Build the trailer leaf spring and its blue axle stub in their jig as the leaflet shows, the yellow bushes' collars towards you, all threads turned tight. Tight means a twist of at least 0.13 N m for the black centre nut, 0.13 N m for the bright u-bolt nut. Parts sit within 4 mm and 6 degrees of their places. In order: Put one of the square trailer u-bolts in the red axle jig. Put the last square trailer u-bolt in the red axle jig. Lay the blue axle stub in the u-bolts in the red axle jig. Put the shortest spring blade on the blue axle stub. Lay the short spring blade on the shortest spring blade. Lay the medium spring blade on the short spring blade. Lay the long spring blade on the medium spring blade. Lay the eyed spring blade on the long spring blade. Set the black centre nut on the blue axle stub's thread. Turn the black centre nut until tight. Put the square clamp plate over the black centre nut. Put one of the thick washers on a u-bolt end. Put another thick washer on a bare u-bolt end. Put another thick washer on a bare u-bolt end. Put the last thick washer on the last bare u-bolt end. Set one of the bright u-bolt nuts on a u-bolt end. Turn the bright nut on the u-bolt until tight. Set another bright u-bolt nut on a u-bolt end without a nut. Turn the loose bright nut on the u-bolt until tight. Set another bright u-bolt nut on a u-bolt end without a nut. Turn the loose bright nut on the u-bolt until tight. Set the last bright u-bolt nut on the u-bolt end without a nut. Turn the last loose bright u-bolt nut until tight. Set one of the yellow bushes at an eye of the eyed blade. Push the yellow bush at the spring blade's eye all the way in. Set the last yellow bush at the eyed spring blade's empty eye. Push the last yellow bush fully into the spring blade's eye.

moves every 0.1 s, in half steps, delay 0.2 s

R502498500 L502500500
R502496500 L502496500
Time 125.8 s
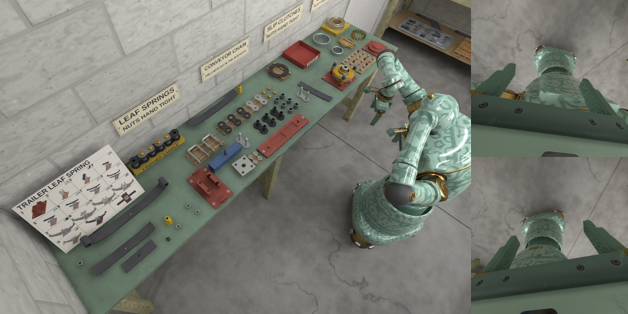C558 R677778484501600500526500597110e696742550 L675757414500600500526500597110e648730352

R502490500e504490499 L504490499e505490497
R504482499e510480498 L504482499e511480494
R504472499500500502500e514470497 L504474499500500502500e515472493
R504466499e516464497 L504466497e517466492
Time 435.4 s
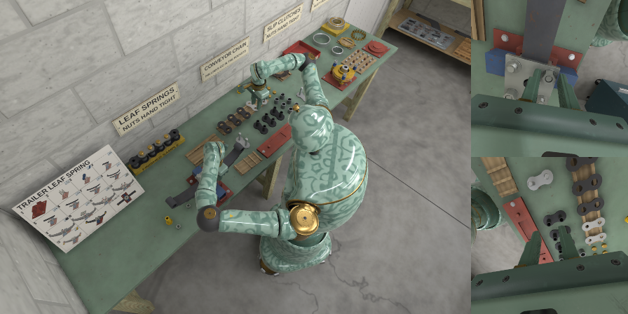C558 R526761482499600498441501581031e585726520 L481791401500600501586500449029e480734327

hold
hold
hold
L500500498500548500471
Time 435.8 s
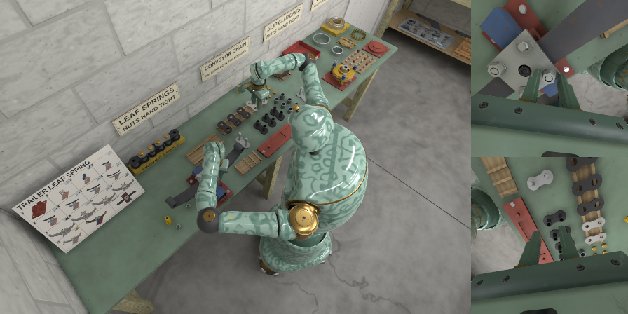C558 R526761482499600498441501581031e585726520 L481791401500600501600500491029e480736327

L500500498500596500500
L500500500500620500500
L502500500500622500500
L502500500500622500500
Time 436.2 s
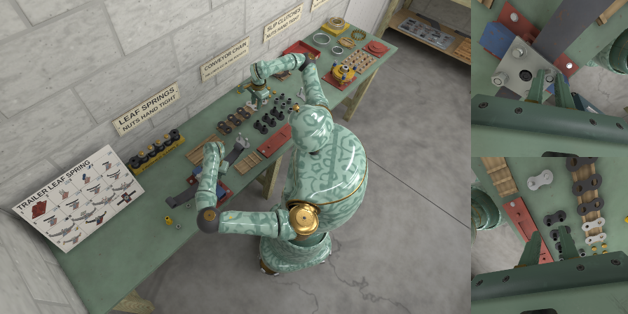C558 R526761482499600498441501581031e585726520 L481791401500600501586500450018e480732327

L502500500500616500500
L502500500500590500500
L502500500500560502500
L502500500500544502500
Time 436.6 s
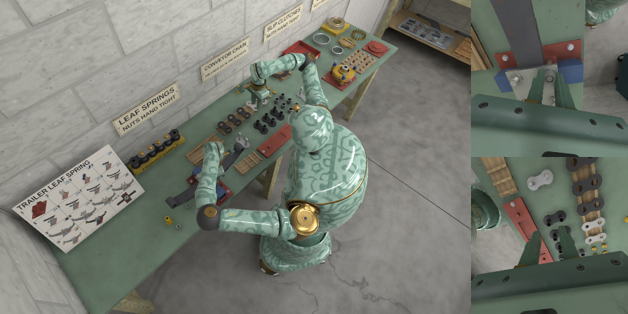C558 R526761482499600498441501581031e585726520 L481792401501600501520501402018e481728327

L502500500500540500500
L502500500500540500500
L502500500500540500500
L502500498500540500500
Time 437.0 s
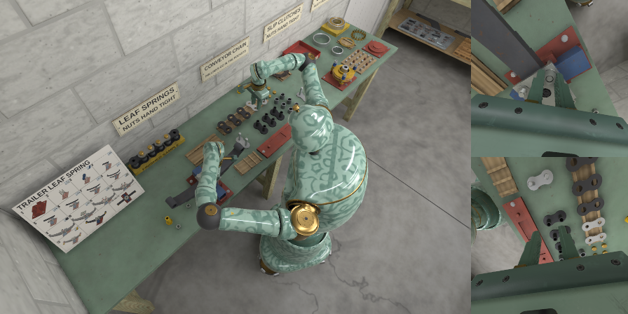C558 R526761482499600498441501581031e585726520 L481792401501600501488501401018e481727328

L502500498500540500500
L502500498500540502500
L502500500500540502500
L502500500500540500500
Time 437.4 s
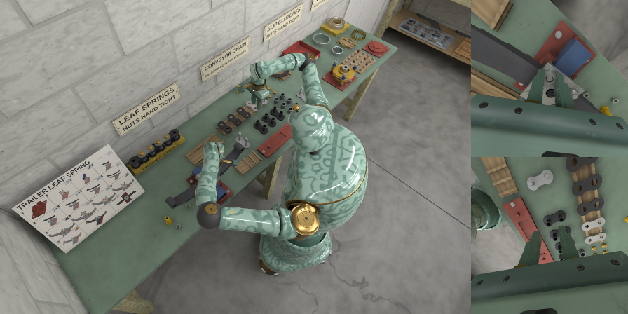C558 R526761482499600498441501581031e585726520 L481792401501600501460501409018e481725328

L502500500500546500500
L502500498500572500500
L502500498500602500500
L502500498500618500500
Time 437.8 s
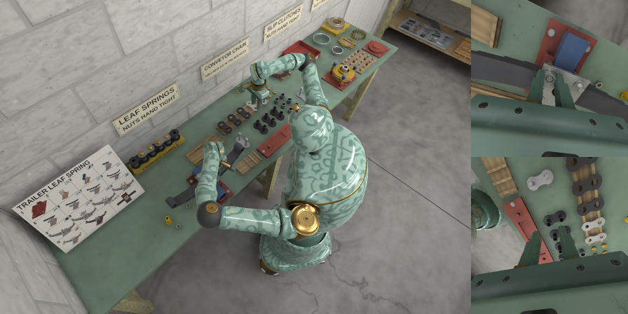C558 R526761482499600498441501581031e585726520 L481792401501600501432501427018e481724328

L500500498500616500500
L500500498500590500500
L500500498500560502500
L500500498500544502500
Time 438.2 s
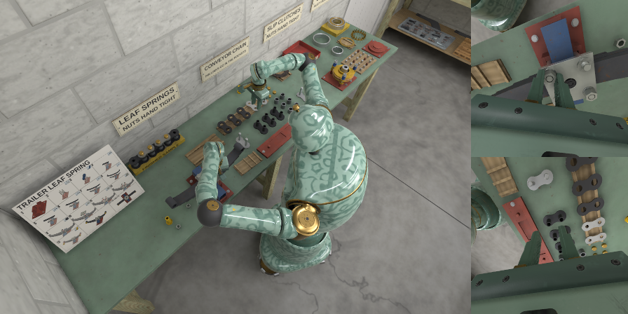C558 R526761482499600498441501581031e585726520 L481792401501600501400501497018e482721329

L500500498500540500500
L500500498500540500500
L500500498500540502500
L500500498500540502500
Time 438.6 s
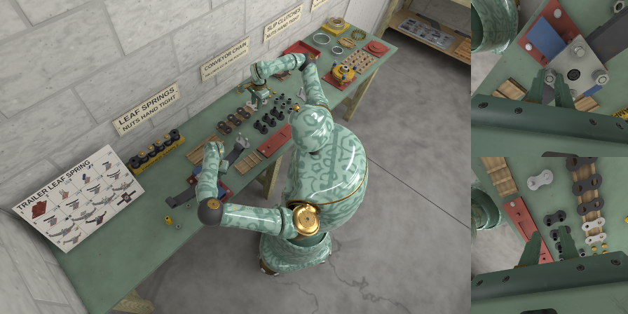C558 R526761482499600498441501581031e585726520 L481792401501600501404501530018e482720329

L500500498500540500500
L500500498500540500500
L500500498500540502500
L500500498500542502500
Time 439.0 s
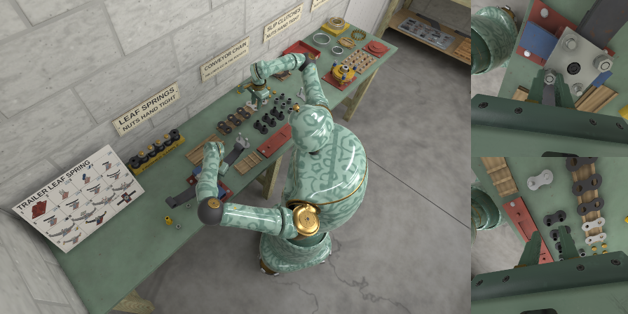C558 R526761482499600498441501581031e585726520 L481792401501600501417500556018e482719329

L500500498500542500500
L500500498500540500500
L500500500500500500500
hold
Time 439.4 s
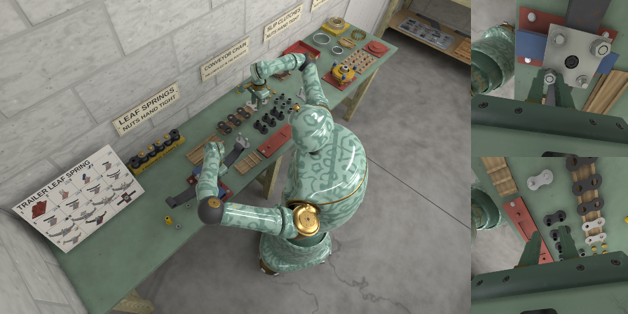C558 R526761482499600498441501581031e585726520 L481792401501600501436500577018e482719329

hold
hold
hold
L500500498500500500500
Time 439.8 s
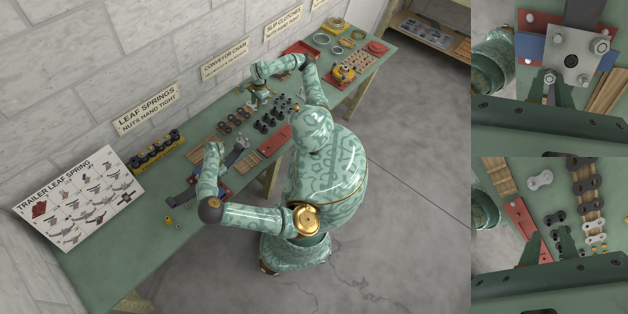C558 R526761482499600498441501581031e585726520 L481792401501600501434500575018e482719329

L500500498500510500500
L500500500500522500500
L500500500500518500500
L500500500500508500500
hold
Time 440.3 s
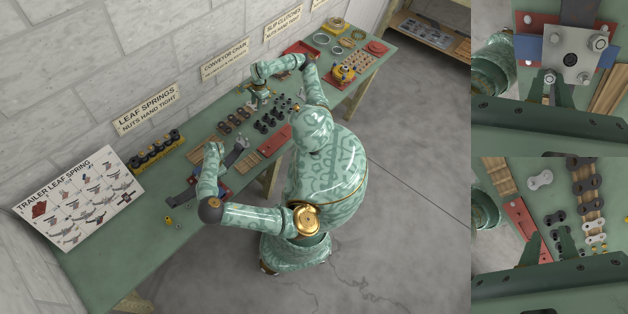C558 R526761482499600498441501581031e585726520 L481792401501600501441500581018e483719330

hold
L500500500500518500500
L500500500500532500500
L500500500500540500500
L500498500500538500500
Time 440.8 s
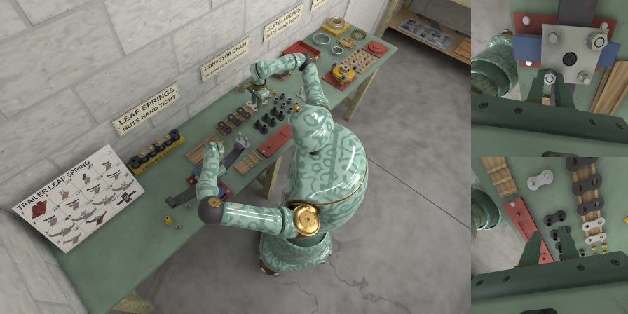C558 R526761482499600498441501581031e585726520 L481792401501600501448500585018e483718330

L500498500500524500500
hold
hold
L502498500500506502511
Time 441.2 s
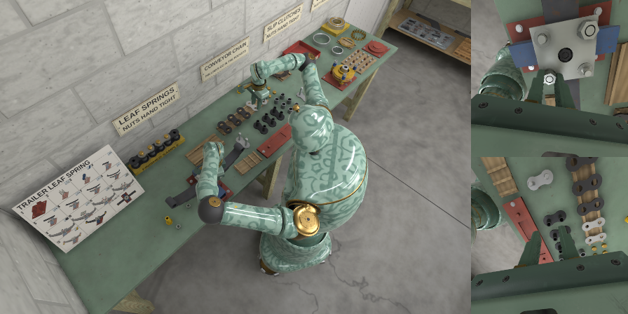C558 R526761482499600498441501581031e585726520 L481792401501600500465500594019e483718330

L502494500
L502478500
L500458500500496500500
L500432498500474500500
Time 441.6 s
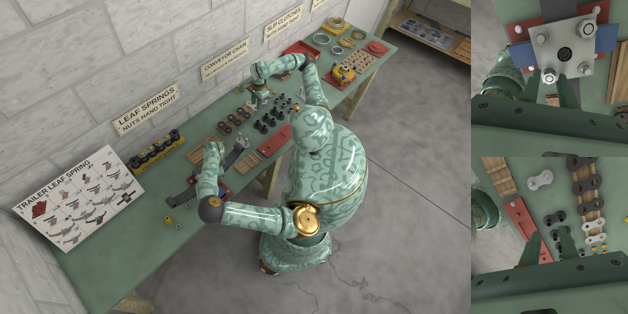C558 R526761482499600498441501581031e585726520 L481791401500600501467500594030e483717330

L500412498498450502500
L502402498499436504500
L499404496497432505500
L491414488496432503500
